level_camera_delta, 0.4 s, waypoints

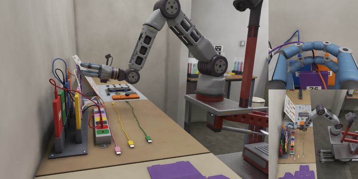R -255 88 889, -96 -18 -22, -23 -1 97, 0, tips 18 -6 131, 18 5 132, -18 8 131, -18 -7 131. Base. Camera 310, 0 21 98, 100 0 0

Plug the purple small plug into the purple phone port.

R500507500500500499500t500511492i500484489m500486491r500514490 B499500500
